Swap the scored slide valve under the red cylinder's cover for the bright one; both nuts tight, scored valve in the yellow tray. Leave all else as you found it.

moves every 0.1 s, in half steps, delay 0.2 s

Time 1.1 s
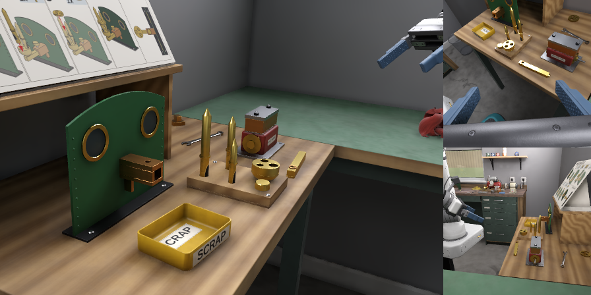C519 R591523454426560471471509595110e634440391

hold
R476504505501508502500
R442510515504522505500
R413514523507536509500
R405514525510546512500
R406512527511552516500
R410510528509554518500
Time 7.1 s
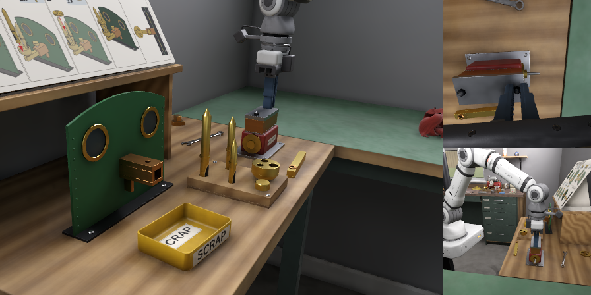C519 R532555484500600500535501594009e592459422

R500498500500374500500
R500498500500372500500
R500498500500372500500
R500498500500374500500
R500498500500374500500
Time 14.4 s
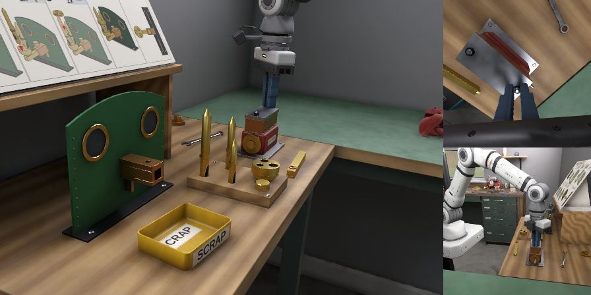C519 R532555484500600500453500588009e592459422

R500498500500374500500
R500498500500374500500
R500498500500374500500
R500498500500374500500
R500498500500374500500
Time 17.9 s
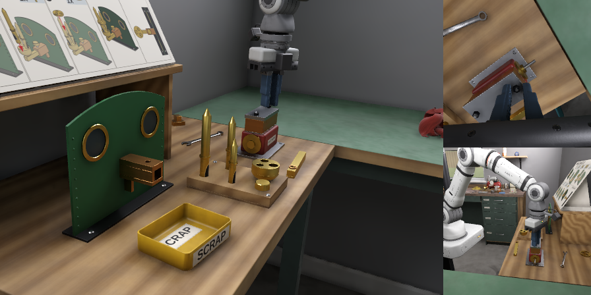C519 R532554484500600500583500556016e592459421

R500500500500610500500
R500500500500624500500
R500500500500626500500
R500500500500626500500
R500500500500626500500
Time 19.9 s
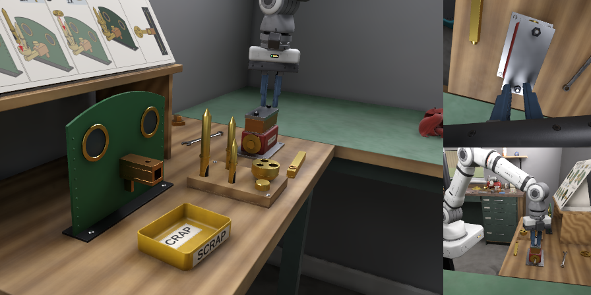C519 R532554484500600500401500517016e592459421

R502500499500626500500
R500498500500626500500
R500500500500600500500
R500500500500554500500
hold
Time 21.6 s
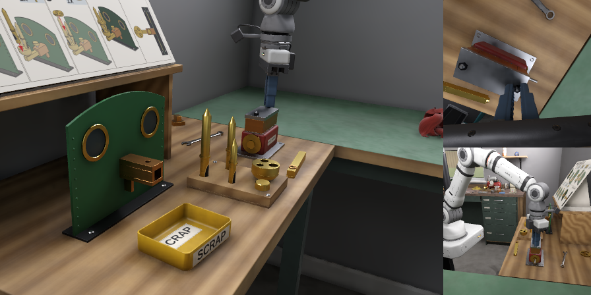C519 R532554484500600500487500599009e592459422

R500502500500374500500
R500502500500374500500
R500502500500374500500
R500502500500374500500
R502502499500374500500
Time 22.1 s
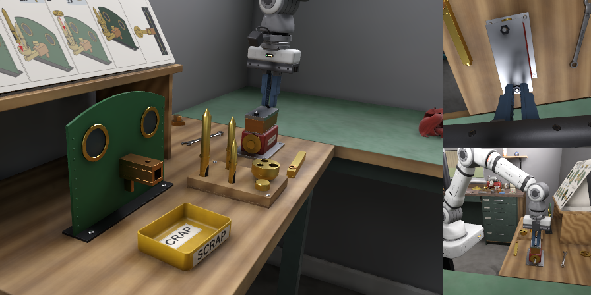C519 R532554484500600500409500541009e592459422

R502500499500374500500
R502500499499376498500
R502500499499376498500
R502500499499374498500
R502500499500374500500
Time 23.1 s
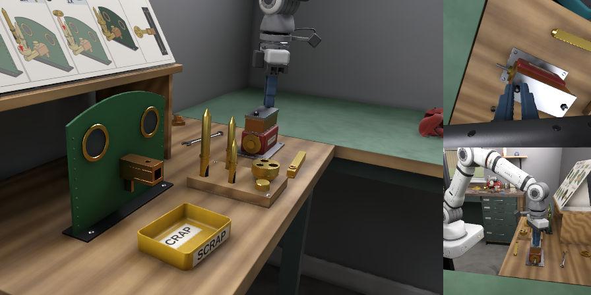C519 R532554484500600500518500402009e592459421

R502502501500374500500
R502502501500374500500
R502500501500374500500
R502500501500374500500
R501500502500374500500
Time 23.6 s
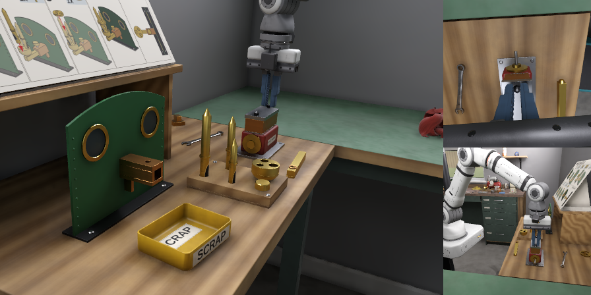C519 R532554483500600500596500471009e592459421

R501500502500400500500
R501502502500446500500
hold
hold
hold
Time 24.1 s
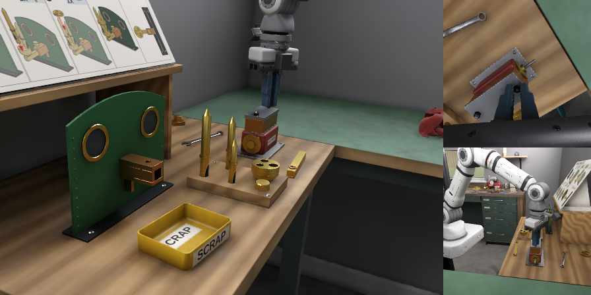C519 R532554483500600500583500556009e592459422

R501502502502502499510
R501502502502502499507
hold
hold
R499498498500526500500
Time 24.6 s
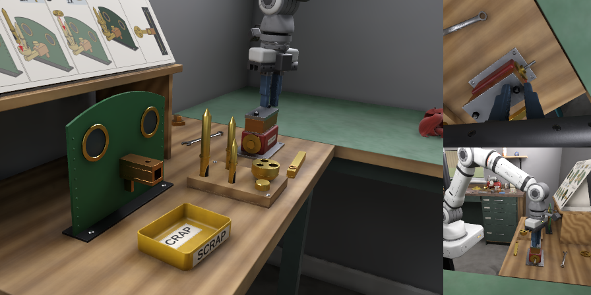C519 R532554484500600500583500556019e592459421

R500498500500572500500
R500498500500610500500
R500500500500624500500
R500500500500626500500
R500500500500626500500
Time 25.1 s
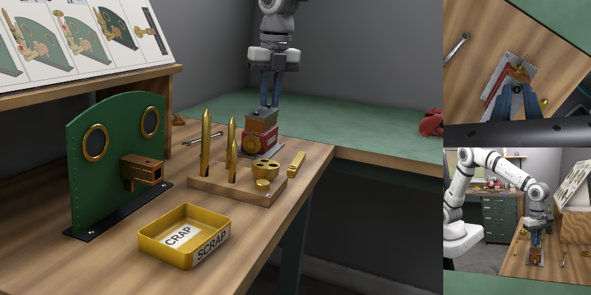C519 R532554484500600500600500507016e592459422

R500498500500626500500
R500500500502626499500
R500500500502626499500
R502500499500626500500
R502498499500626500500
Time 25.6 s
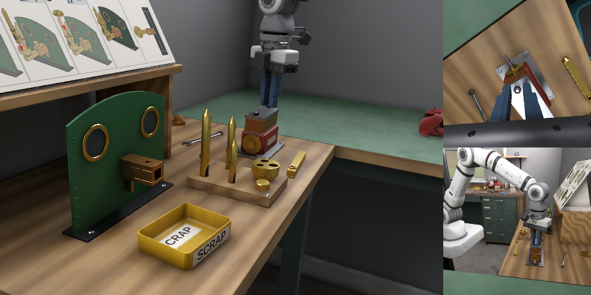C519 R532554484500600500552500415016e592459422

R500500500500626500500
R499500498500626500500
R500500500500626500500
R500498500500626500500
R500500500500624500500
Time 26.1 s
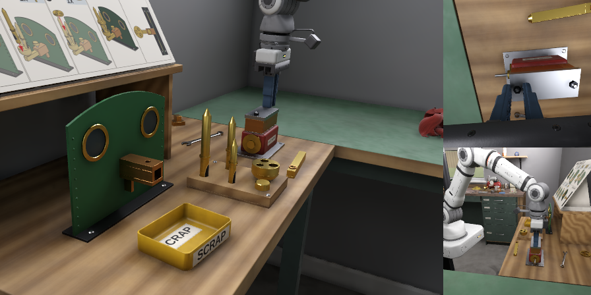C519 R532554484500600500448500414016e592459421

R500500500500624500500
R502500499500626500500
R500500500500626500500
R500500500500626500500
R500500500500626500500
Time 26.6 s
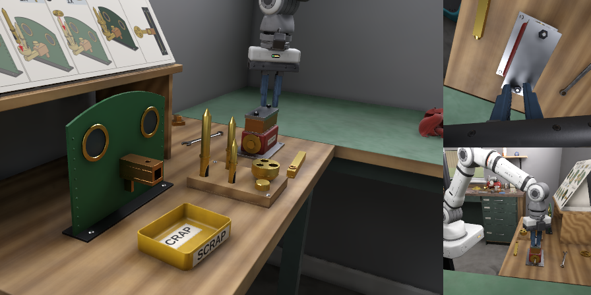C519 R532554484500600500400500506016e592459422

R500498500500626500500
R500498500502626499500
R500498500502626499500
R499500498500600500500
R500500500500554500500
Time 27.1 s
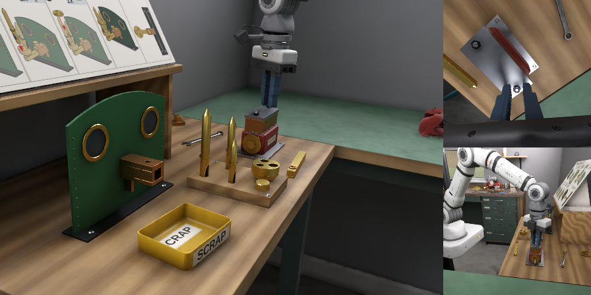C519 R532554484500600500459500591016e592459422

hold
hold
hold
R502500499500500500484
hold
hold
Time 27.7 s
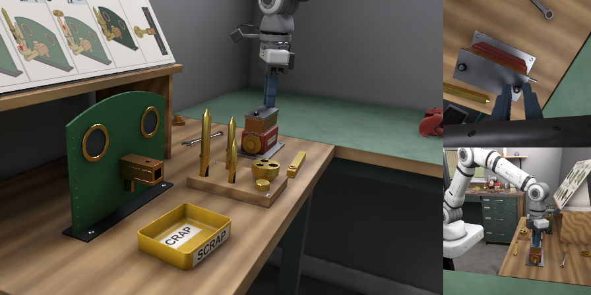C519 R532554484500600500493500600016e592459422

hold
hold
hold
R500500500500472500500
R500500500501426502500
R500500500501390502500
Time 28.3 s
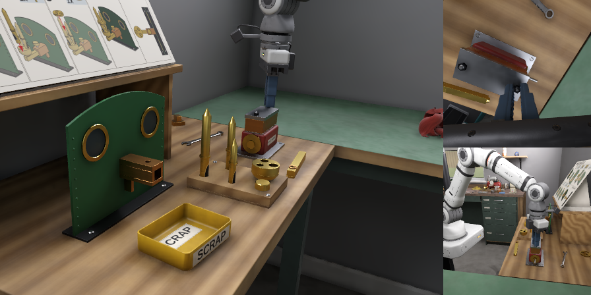C519 R532554484500600500493500600009e592459422

R500500500500378500500
R499500498499376498500
R499500498500374500500
R501500498498374501500
R501500498498374501500
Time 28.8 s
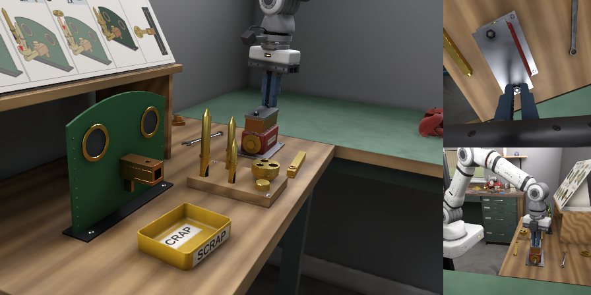C519 R532554484500600501420500560009e592459421

R501500498499374498500
R501500498499374498500
R501500498499374498500
R501500498500374500500
R504500499500374500500
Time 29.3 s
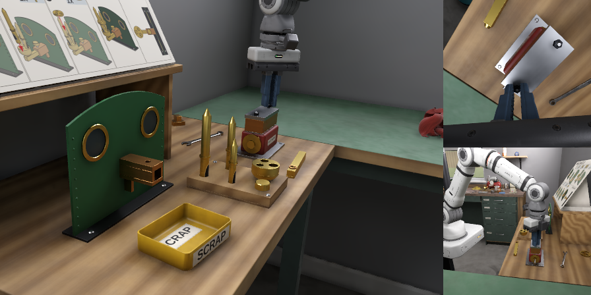C519 R532554484500600501410500457009e592459421

R504500499500374500500
R504500499499374498500
R504500499499374498500
R504500499499374498500
R504500501500374500500
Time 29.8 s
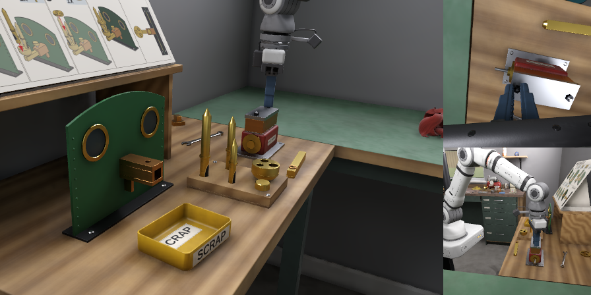C519 R532554484499600500497500400009e592459421

R504500501500374500500
R502500501500374500500
R502500501502376499500
R502500501502376499500
R502500501502374499500
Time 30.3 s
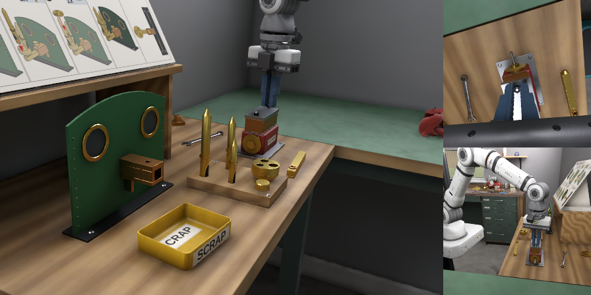C519 R532554483500600500587500451009e592459422

R502500501500374500500
R502500501500400500500
R501500502500446500500
hold
hold
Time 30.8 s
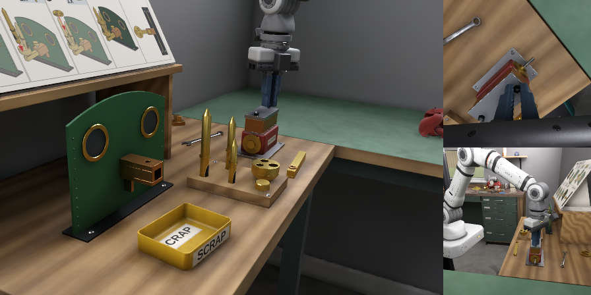C519 R532554483500600500587500550009e592459421

hold
R501500502500500500510
R501500502500500500507
hold
hold
R500500500500528500500
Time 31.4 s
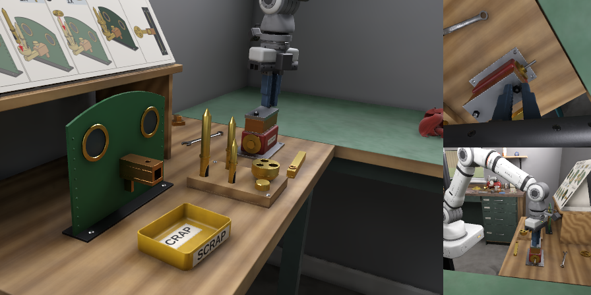C519 R532554484500600500582500557016e592459422

R500500500500574500500
R500500500500610500500
R501498498500624500500
R501498498500626500500
R500498500500626500500
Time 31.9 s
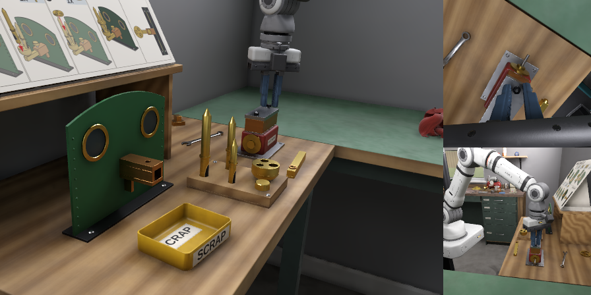C519 R532554484500600500600500507016e592459422

R500500500499626498500
R500500500499626498500
R500500500500626500500
R500500500500624500500
R500500500500626500500
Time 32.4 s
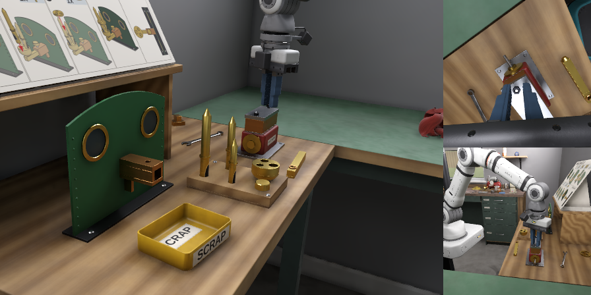C519 R532554483500600500552500415016e592459421

R500500500499626498500
R500500500500626500500
R500500500500626500500
R500498500500626500500
R500498500500626500500
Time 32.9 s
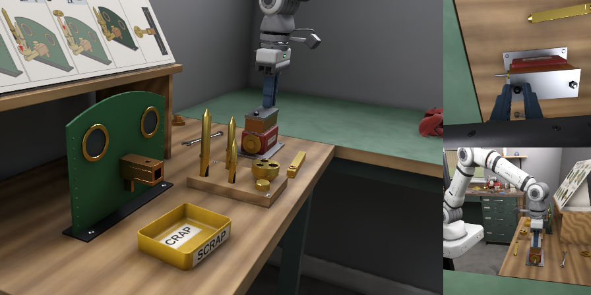C519 R532554484500600500448500414016e592459421

R500500500500626500500
R502500499500626500500
R502500499500626500500
R500500500500626500500
R500500500500626500500
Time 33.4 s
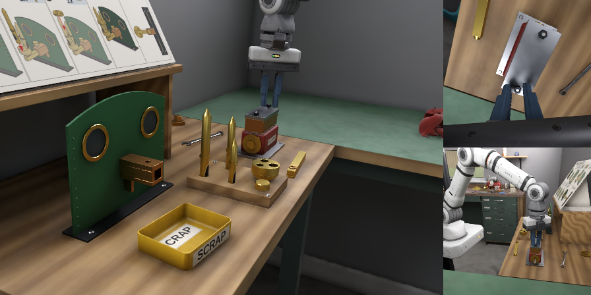C519 R532554484500600500400500506016e592459421

R500500500500624500500
R500498500500624500500
R500498500500626500500
R500500500500600500500
R500500500500554500500
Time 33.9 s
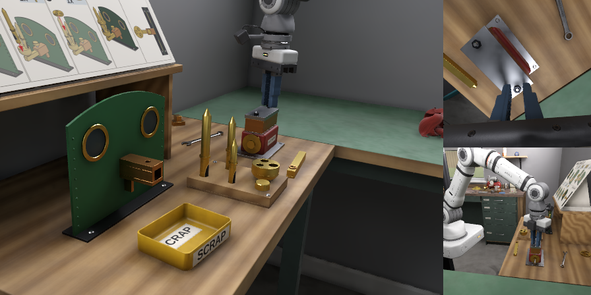C519 R532554484500600500459500591016e592459421

hold
hold
hold
R502500499500500500484
hold
hold
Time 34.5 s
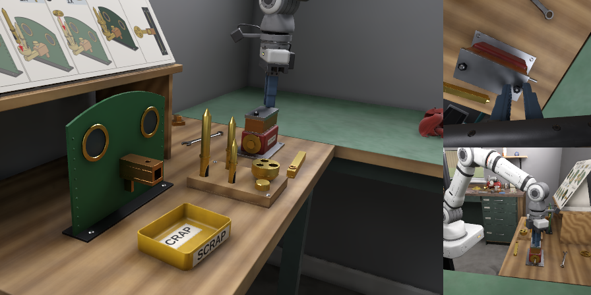C519 R532554484500600500493500600016e592459422

hold
R500500500500474500500
R498500501500430500500
R498500499500396500500
R498500499500382500500
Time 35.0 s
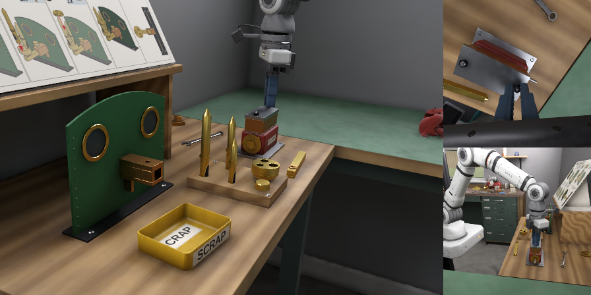C519 R532554484500600500481500598009e592459421

R499500498500380500500
R499500498498380501500
R499500498498380501500
R499500498498380501500
R499500498500380500500
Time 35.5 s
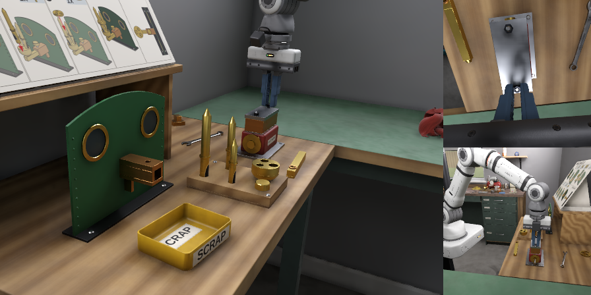C519 R532554484500600500407500536009e592459421

R501500498500380500500
R501500498500380500500
R501500498500380500500
R501500498499380498500
R501500498499380498500
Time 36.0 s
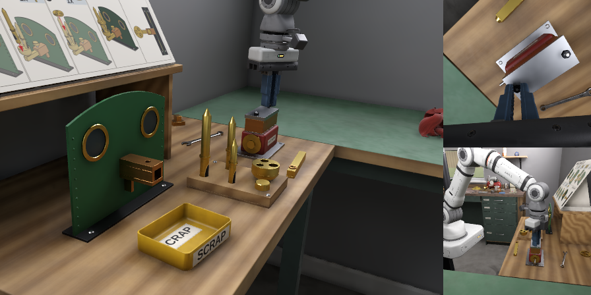C519 R532554484500600501422500438009e592459421

R503500497499380498500
R504500499500380500500
R504500499500380500500
R504500499499380498500
R504500499499380498500
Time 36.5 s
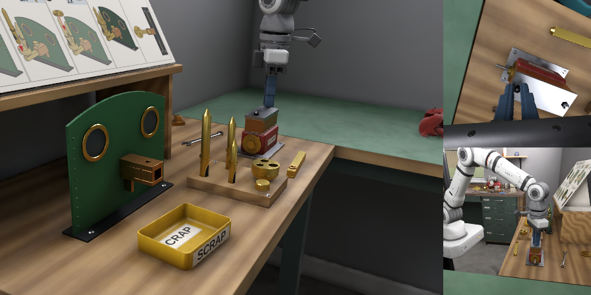C519 R531554484499600500514501401009e592459421

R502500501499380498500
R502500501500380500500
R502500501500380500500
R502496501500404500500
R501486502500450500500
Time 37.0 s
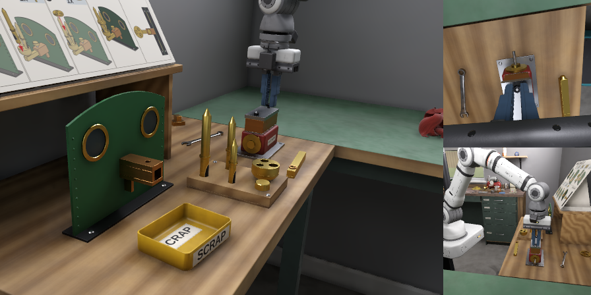C519 R532554483500600500593500462009e592459421

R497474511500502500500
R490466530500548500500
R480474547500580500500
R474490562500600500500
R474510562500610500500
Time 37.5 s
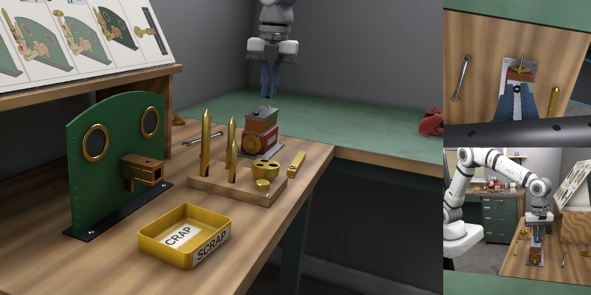C519 R530549487500600500596500473010e592459422

R476530555502614499500
R481544543502616499500
R487550533500616500500
R489556528500616500500
R489562526500616500500
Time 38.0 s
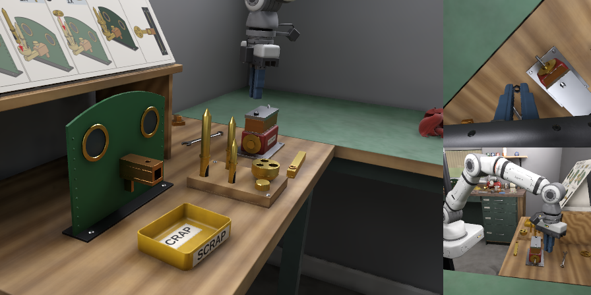C519 R525555500500600500533500406009e585470432

R490566522502610499500
R492570517500600500500
R496566509500576500500
R497556505500548500500
R501538502502524499500
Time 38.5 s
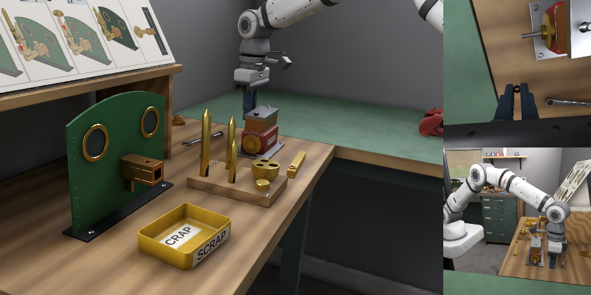C519 R522571506500600500444500417009e580480439

R500522500
R499510498501502502500
hold
R500500500
hold
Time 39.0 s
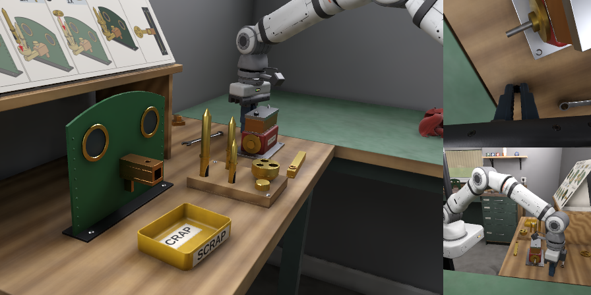C519 R522578506500600500431500427009e579484441

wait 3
R500502500
hold
hold
R502502499500500500510
R502502499500500500508
hold
R500502500
hold
hold
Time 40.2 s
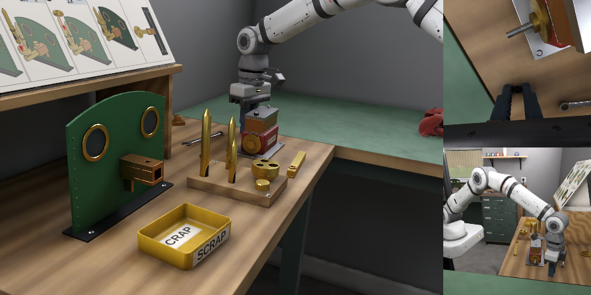C519 R522579506500600500431500427017e579484441

R499482498500510500500
R500452494500528500500
R500422485500556500500
R502408470500586500500
R501412460500606500500
R502420458500614500500
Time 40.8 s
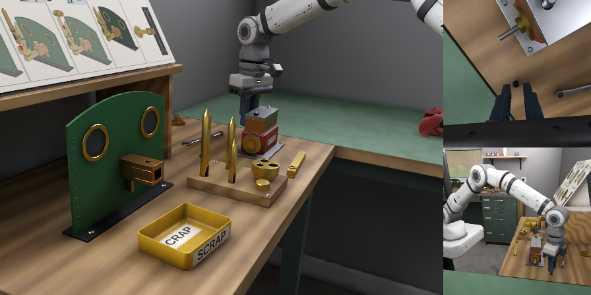C519 R522571505500600500419500442017e580480439

R503430460499616498500
R500438458498614501500
R501446452498614501500
R503454445500614500500
R501466439499612498500
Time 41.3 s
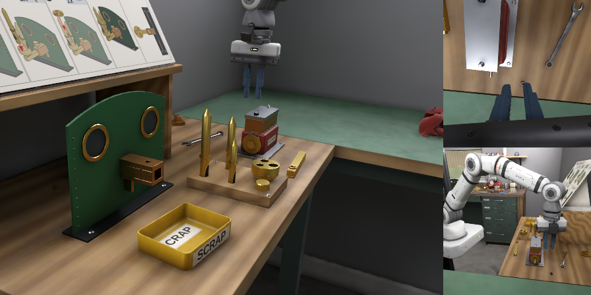C519 R522551495500600500406500533017e585468429

R501478431500612500500
R501490425500610500500
R502500418500608500500
R501518423500600500500
R503538437500586500500
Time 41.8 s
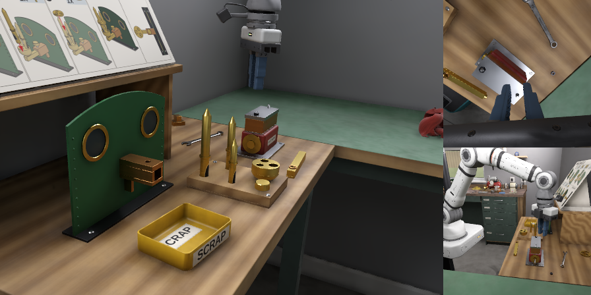C519 R523544479500600500474500597017e589459418

R502548456498564501500
R500548479498540501500
R500538492500520500500
R499524498
R500510500
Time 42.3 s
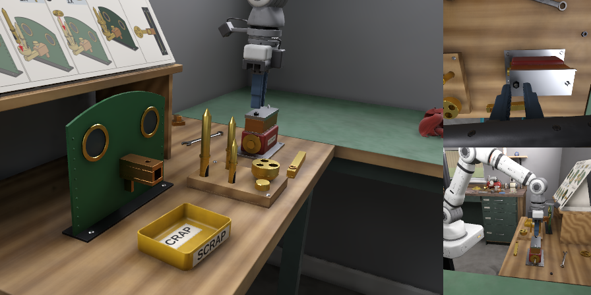C519 R523552465500600500538500592017e590455412

hold
hold
hold
R500500500500500500483
hold
hold
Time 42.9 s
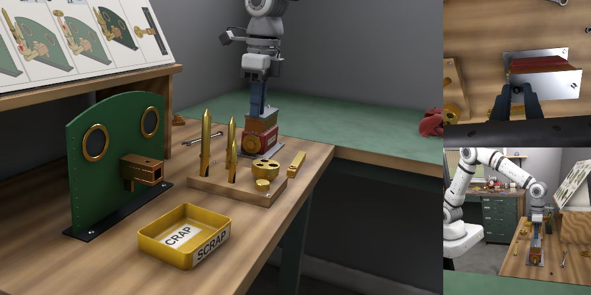C519 R523555465500600500541500591017e589456413

hold
hold
hold
R500500500500492500500
R500498500500454500500
R500498500500412500500
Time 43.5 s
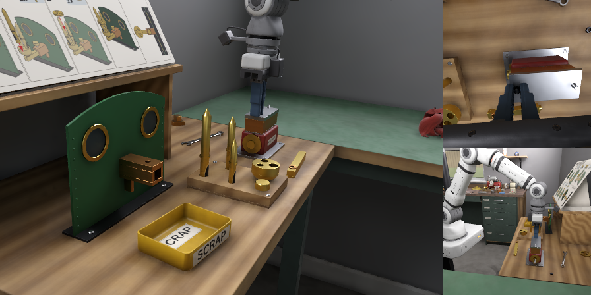C519 R523555465500600500541500591009e589456413

R500498500500386500500
R500498500500380500500
R500498500498380501500
R500498500498380501500
R500498500500380500500
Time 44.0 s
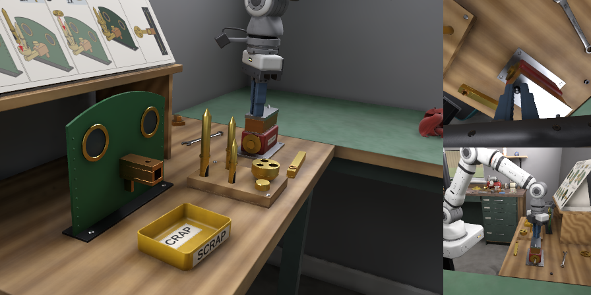C519 R523555465500600500462500592009e589456413

R500498500500378500500
R500498500500378500500
R500498500500378500500
R500498500500380500500
R502498499500380500500
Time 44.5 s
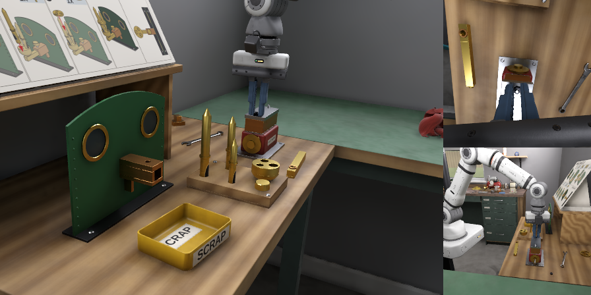C519 R523555465500600500401500513009e589456413

R502498499498380501500
R502498499498378501500
R502498499500378500500
R502498499500380500500
R502498499500380500500
